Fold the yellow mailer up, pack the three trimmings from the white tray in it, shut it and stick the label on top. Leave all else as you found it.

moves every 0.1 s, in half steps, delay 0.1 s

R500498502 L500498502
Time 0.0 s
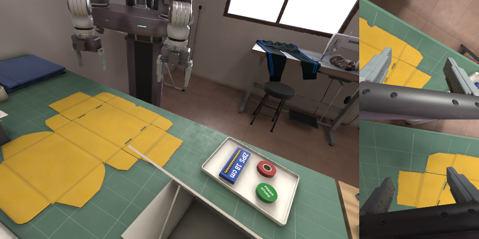C538 R416590438500600499599500484094e413465456 L504582408500600499599500484094e502462440

B499503498
B496512492
B493524484
B490536476
B487546469
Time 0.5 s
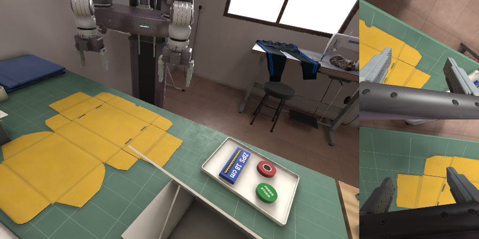C538 R420590440501600500598499480094e417465457 L507581408501600499598499481094e505462440

B485554464
B484559461
B483562458
B483562458
B484560460
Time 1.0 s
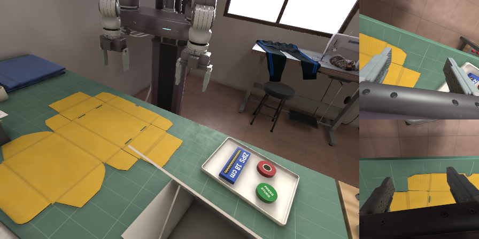C538 R441590448500600500594500466094e439465465 L523581403500600499594500467094e524462436

B485554465
B487547469
R496500503 B490537475
B493526482
B495514490
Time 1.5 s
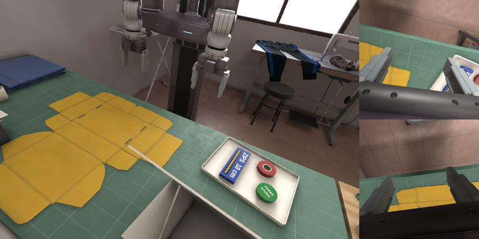C538 R460590452500600500590500456094e461465469 L536582398499600499590500456094e541462429

hold
hold
hold
hold
hold
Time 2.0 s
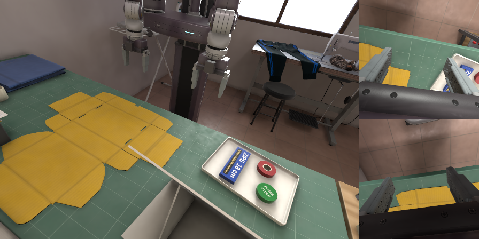C538 R461590452500600500589500455094e464465470 L536581397500600499589500455094e543462429

hold
hold
hold
R469502470493476507460 L465506481490524500460
R442504438488452513460 L432516459478550501460
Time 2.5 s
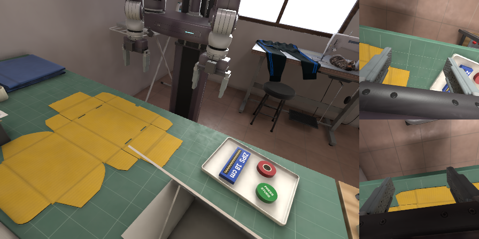C538 R461590452500600500589500455094e464465470 L537581397500600499589500455094e543462428

R431506424484442511460 L417520452474560501460
R431506422479440508460 L415518452475562505460
R431502422478440513460 L415516452475562505460
R431500420477440519484 L417516452472562502481
R429500421477440525500 L417516452469562500500
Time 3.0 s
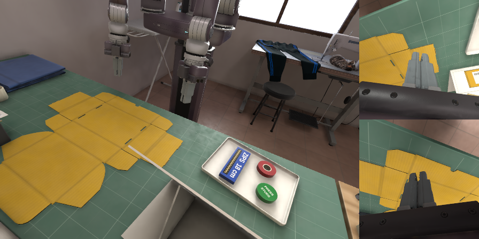C538 R443592431493598480599509508000e455470466 L514587383491597478551485415000e532469426

R429500421477442529500 L415516454467562501500e458536484
R429500421479444535500 L415516454467560499500
R431502420481444539500 L417520454466560495500
R438514429484448540500 L428530456463558491500
R449532439486450540500 L443542461463554489500
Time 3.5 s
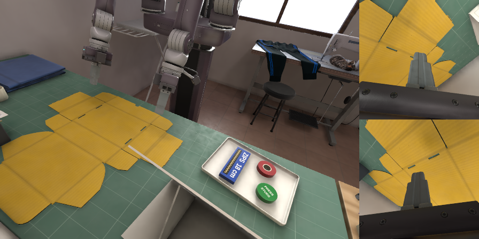C538 R424594410482589457575540552000e450483471 L492592370477588460499458409000e523479424

R461554451488450541500 L458560466462554485500
R476564464492456538500 L476566470464548485500
R488542482495472524500 L489546484478530490500
R497512496
hold
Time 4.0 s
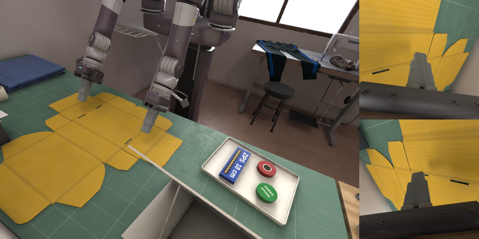C538 R416606400476579444539560569000e450510477 L483606362469579448461439431000e517498419

R502498502498500502500 L503498504
hold
hold
R493526516500502500500 L497528507
R488552529500502502500 L497554515
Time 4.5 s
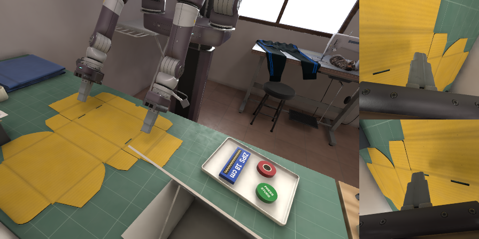C538 R416606400475579444538561569000e451511478 L484606362469579448462439431000e518498419

R490560522 L498558513
R496548511 L499546506498502502500
R501528506 L500526502
L503516504
L503516504504500497500
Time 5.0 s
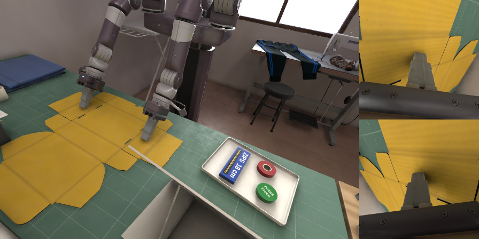C538 R414617403474578443538563568000e451523481 L483616364467578446462437432000e516508419

hold
hold
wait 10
Re493492485
Re497500495
R503514504e496500493
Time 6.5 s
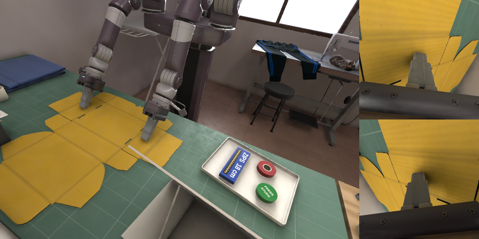C538 R414617403474578443538563568000e451524481 L483617364467578447462437432000e516508419

Re497500495
R504514507e499502496 L503514505
R510514516504498499500e506502509 L508512517504498499500
R519514531504496501500 L515510534504496501500
R532514557 L531512561
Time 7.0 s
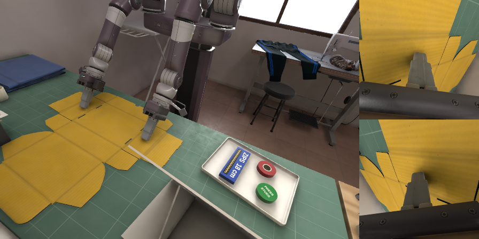C538 R415617404474578443537563568000e451524482 L483616365467577446463437432000e516508419

R542512573 L541512579506498499500
R547514580500500500500 L546512586
R557514597498500502500 L546514584506500499500
R569510618 L550514586
R586512648496500503500 L555512587
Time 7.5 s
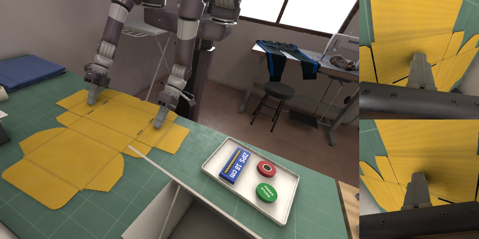C538 R419617411477580444536560571000e452519485 L493616383466577446464436432000e516504421

R601512675 L551512579
R614510695496500503500 L547512570
R620510706 L540512555
R623510714 L531512543
R624510715 L522512528
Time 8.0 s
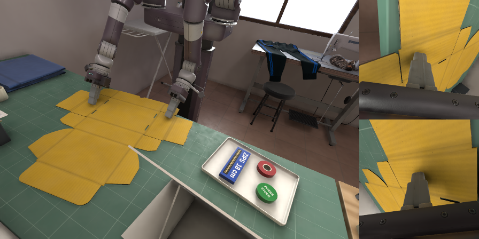C538 R420617411478580445536559572000e452519484 L502616399465576445465435432000e518504424

hold
R624508715495500503500
hold
hold
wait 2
R498500500500500500500 L498500500500500500500
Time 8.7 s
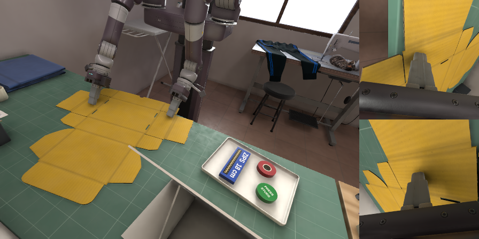C538 R420617411478580445536559572000e452519484 L504617400466577446465437431000e518504424

hold
hold
hold
hold
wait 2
R500504502
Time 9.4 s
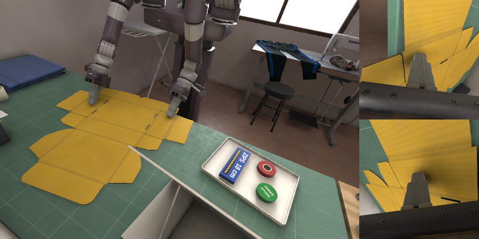C538 R420617411478580445536559572000e452518484 L504616400466577446465436431000e518504424

hold
hold
hold
R502494500 L498484498
R500482502 L494470493
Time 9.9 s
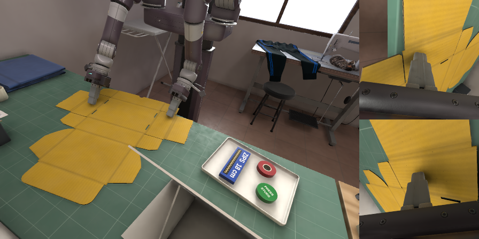C538 R420617411478580445536559572000e452518484 L503616400466577446465437431000e518504424

R500472502 L483472475502500500500
R501470504 L471482459504500499500
R502470502 L465488450504500497500
R502474500 L465490450504500497500
R502484500 L477494470
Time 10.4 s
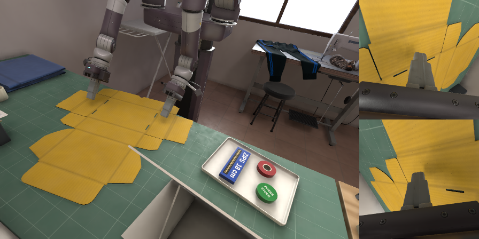C538 R420611411478580445537559572000e452510483 L498611392467579448464438430000e517497424

L492496491
hold
hold
R500498502
hold
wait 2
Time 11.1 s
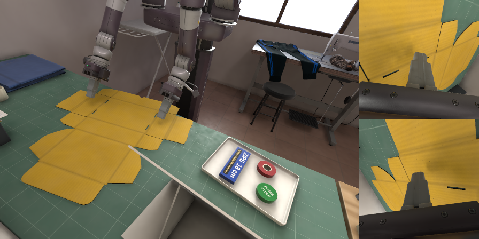C538 R420609411478581445537559572000e452508483 L495610388467579449464439429000e517496423

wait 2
R502500498
R505504493500498498500
R506506491497498496500
R508508488
R506506489498500498500
R505504493
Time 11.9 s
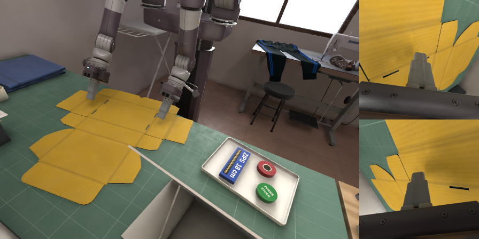C538 R421610409480580444537559572000e451509480 L495610388467579449464439429000e517496423

R504502497498500500500
R500498502498502502500
R498496509499502504500
R498492511499502504500
R498494513501502504500
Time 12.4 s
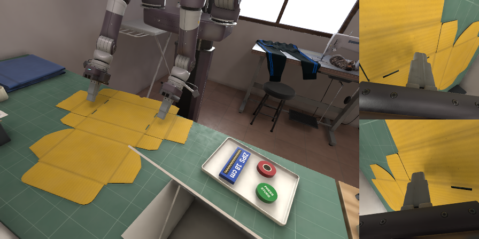C538 R421611408478579443537561570000e452511482 L495610388467579449464439429000e517496423

R498496511501502504500
R499496504501502504500
hold
R500498502
hold
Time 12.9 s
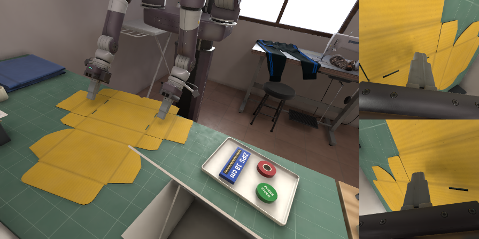C538 R421610410475579444536561570000e453510482 L495610388467579449464439429000e517496423

hold
hold
hold
hold
hold
hold
R503496504
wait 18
R500500502 L502500502
R500508500e497508495 L502510502e500512500
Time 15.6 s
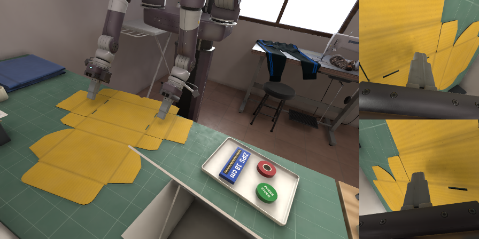C538 R421610410475579444536561570000e453510482 L495610388467579449464439429000e517496423

R500522500e497522495 L500522502e500526500
R502530502e498530498 L500528502e500530500
R500522502e500524500 L500522502e500524500
hold
hold
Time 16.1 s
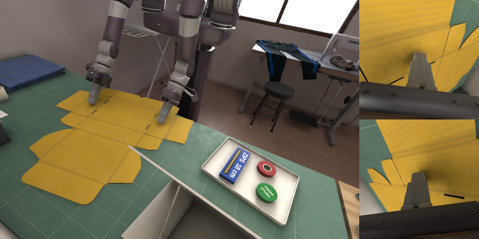C538 R421615410475579444536561570000e452515482 L495616388467579449464439429000e517501423

hold
hold
hold
R502512502 L500508502
R505524505e492512483 L501516504e498510500
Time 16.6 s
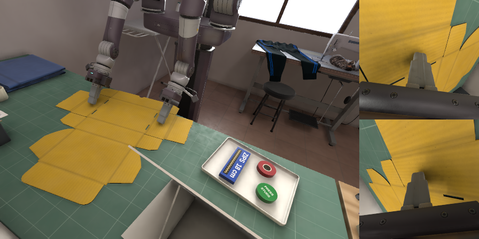C538 R420616410475579444536561570000e452515482 L495616388467579449464439429000e517501423

R512518518 L504514511
R522516536502500498500 L510514520
R532518557 L518514529
R542518573505498495500 L524514538
R545518579 L529514543
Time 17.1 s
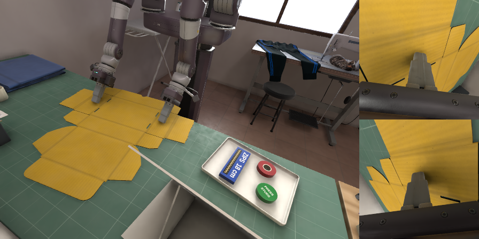C538 R424616416474577441535564568000e453513482 L497616391466578447464437431000e517503424

R544518573 L526514539
R540518567 L524514538
R541518571 L524514538
R538518564507498493500 L521514534
R531518551 L518514529
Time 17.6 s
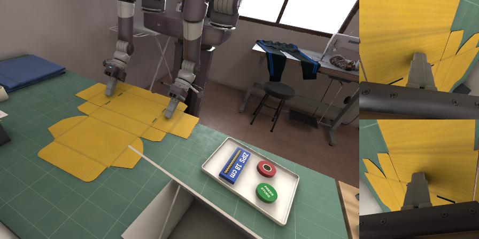C538 R432616431474576441535565568000e454506483 L502616399466577447464437431000e518503425

R521518534509498494500 L512514520
hold
hold
hold
R509496514 L506492509
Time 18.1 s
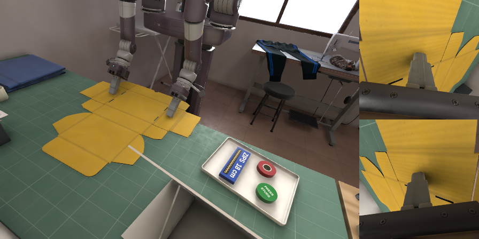C538 R435617435476577441536564569000e454505483 L503617401466578447464437431000e519504425

R506476517502500500530 L510474510500498500530
R484464534482504514500 L533462512479494508500
R465460556461504528500e465520497 L561460518457492519500
R461468569451498530500 L574468524450500525500
R469478570450488525500 L571480528451508528500
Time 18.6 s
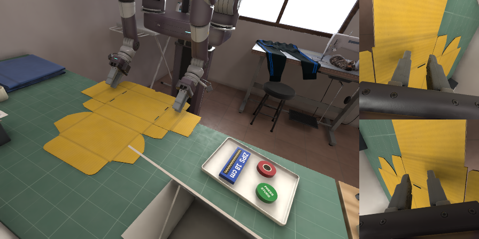C538 R431610444466563430528578557030e451503483 L512610404462564433472423443030e522505426

R482492563452478516500 L561492528457518531500
R492500559453472508500 L553500530464524532500
R496504560452466506500 L552504532464530534500
R497506564453462508500 L552506536464534532500
R500526561457458509500 L547524539465538528500
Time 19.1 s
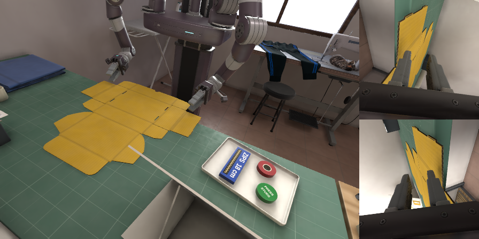C538 R426609460481523405509597522030e428526510 L528609411436523427489403479030e569531425

R510556551463456508500 L533554540468540523500
R515560534475464507500 L517558531479534515500
R511534516 L506534517491518506500
hold
Re472502502
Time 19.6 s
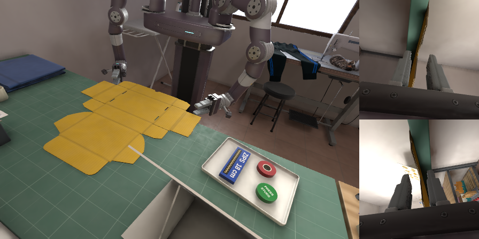C538 R428619470508500400500600500030e425551528 L534619419417500444500400500030e592552441

R500500500e470500502 Le498498500
hold
hold
hold
hold
hold
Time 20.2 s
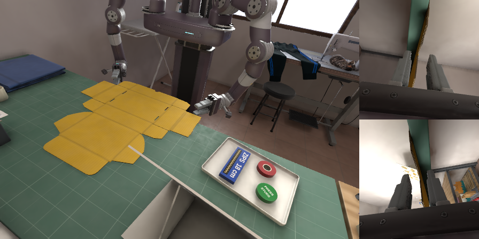C538 R428619470507500400500600500030e421551528 L534619419417500444500400499030e592552441

R500500500
hold
R500500500
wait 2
R514498479 L475498497
R530498457 L448498494
R536500448 L438498494
R535498450 L440498494
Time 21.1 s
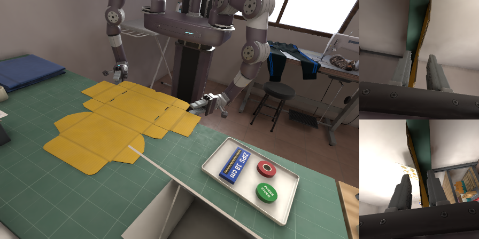C538 R432619464508500400500600500030e422551523 L527618418417500444500400500030e586552438

R537496452 L440496494500500498500
R535496454 L444496497
R523498473 L465498501
R509500492500502500477 L488500502500500500477
L498498502
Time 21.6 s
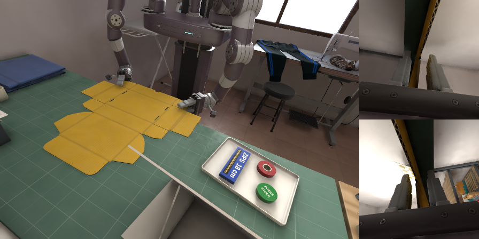C538 R439619453507500400500600500030e427551508 L514618416417501444499400500030e567552431

hold
hold
R500494502504500497500 L500494500504500499500
R505464503520502490497 L504464497522502489497
R509432506541504479500 L507430496541504479506
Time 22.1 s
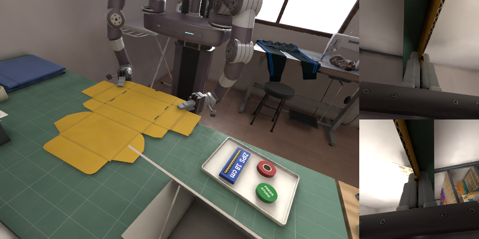C538 R439618453506503400502600504007e427550508 L514617416417503444498400496007e566551430

R510414510552502473500 L509414502554504473500
R506412511555498470500 L506412507558504472500
R504414511559496469500 L504414509561504471500
R504420511559496469500 L506420511561502471500
R506426511559496468500 L507426513561502471500
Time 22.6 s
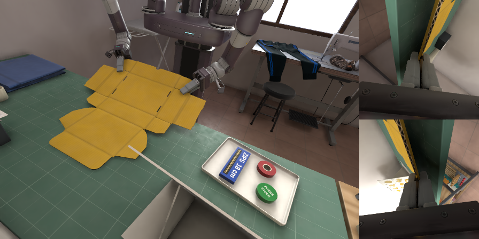C538 R441596455511550414526582551007e424505501 L515595417424550459473418449007e563506421

R507434513559496468500 L507434515561502471500
R509442514559498468500 L508444517561502469500
R509452516559498468500 L508454517561502469500
R509466514561498467500 L507466515561502469500
R506480511559498469500 L506480511559500469500
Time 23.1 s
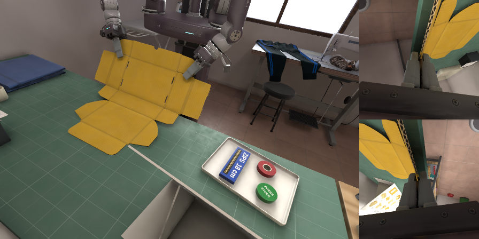C538 R444580459531581451544533583007e433467495 L517579421442581498457467416007e552466428

R498512498556498472500e464502426 L502512498555500470500e479486486
R491546484550498475500e471516449 L492546483549500472500e457552437
R484562471541500479500e467576427 L488562470540502475500e471538449
R481562465530500486505e477544456 L485564466529500482500e466578444
R485546477517500492500e482556461 L488544474516500489500e481546467
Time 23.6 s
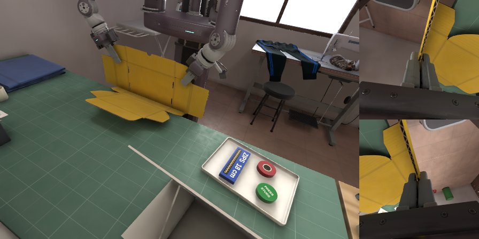C538 R442588455552585490545483588007e426470478 L516587417462585536454516412007e543470418

R494514491504500501500 L496512493504498497500
R510472518484502510500 L510468518483498508500
R521434543465502517500 L521432541465500519500
R523434542452500524500 L521434543454500526500e542424555
R515458525446500525500e518464545 L512458528449500529500e541456541
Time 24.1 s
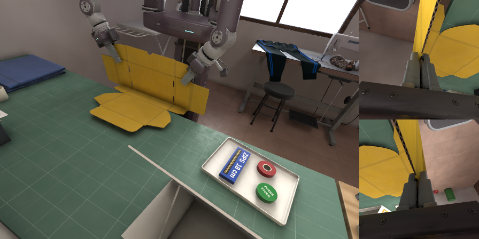C538 R443584457546586479546497589007e426469479 L517583419457587524454502411007e544468420

R507490505442500526500 L499492506445500532500
R498516488437500529500 L490518490441502532500
R492530483433500534500 L489532484435500534500
R493536485434500536500 L491536486433498534500
R496548489434502536500 L493548485433498534500
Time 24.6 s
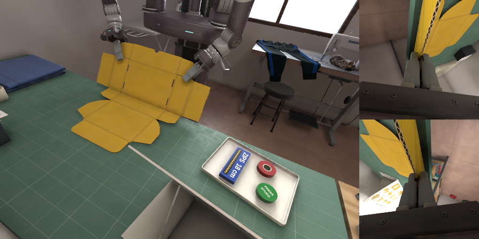C538 R443585457524571434538556574007e424472491 L516584419433571481462444426007e555471424

R494562489433502534500 L493562487433498534500
R494574489433502534500 L493576487433498534500
R494580491435504534500 L496582489435496534500
R497580496439504531500 L499580494441496531500
R498578500447504529500 L500578500446496527500
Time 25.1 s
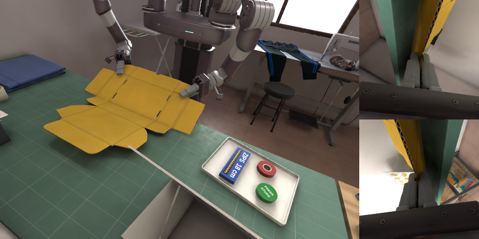C538 R441602453509531405517593532007e414519500 L515601416418531452483407468007e567519420

R501568504462504522500 L500568502461496520500
R501558504476504513500 L503558504476496513500
R500536502489502506500e535552511 L501536504489498506500
R500514500496502503500e522516506 L500514502
Re508502500
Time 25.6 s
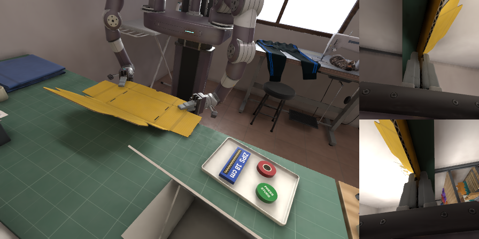C538 R441618453506500400500600500007e423552507 L515617416416500446500400500007e568551430

hold
R500498502
hold
L500498502500500500515
hold
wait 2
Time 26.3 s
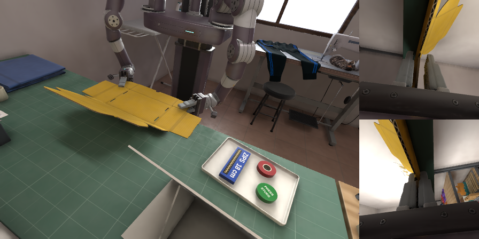C538 R441619453505500400500600500007e424552507 L515618416416501446499400500022e568551430

L498500513
L492500540
L476500560
L448500564
L432500555
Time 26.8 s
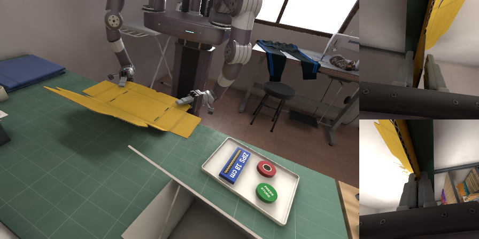C538 R441618453505500400500600500007e424552507 L511618424416501446500400499022e566553433

L428502549
L435502542500500498500
L450498533
R502498502500500500519 L466496525498498500484
L484496513
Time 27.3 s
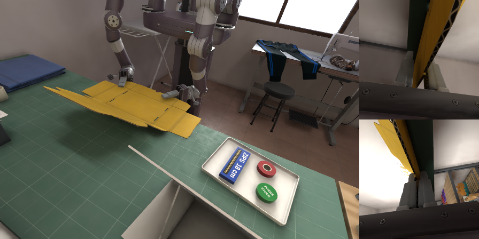C538 R441619453505500400500600500008e424552507 L493618435415501447499400499022e530554445

Le499492523
hold
R496498509
R471498547
R449496580 L500496500505500497500
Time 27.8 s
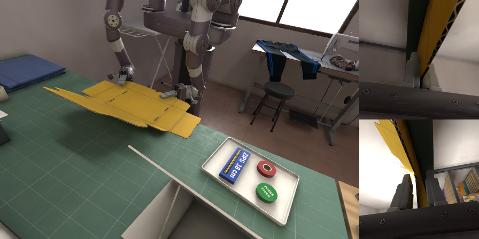C538 R440619455505500400500600500026e424552508 L492618436416500446500400500007e526553452

R443482581507500496500 L498490500528500486500
R447464558519500492474 L498484498550500473500
R453444520531500483500 L499482496561500469500
R466434483542498477500 L501484494563500467500
R476444452551496471500 L500486492565500466500
